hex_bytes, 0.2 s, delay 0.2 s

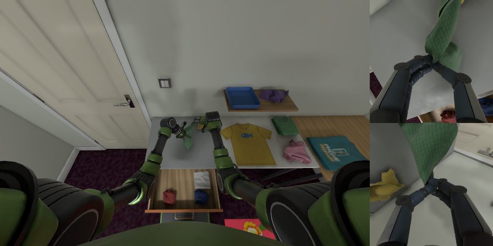R 84 775 557, -58 64 50, -74 -67 -1, 0, tips 0 -1 143, 12 3 146, -12 4 146. L -24 821 460, 7 93 37, 85 14 -52, 0, tips 0 7 143, 12 -5 146, -12 -5 147. Base. Head 0 55. Camera 1757, 0 82 57, 100 0 0

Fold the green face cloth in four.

7C986079F857740897FFF80080080080080080080080080083B70C76F8608A1933FFF800800800800800800800800800800800800800800
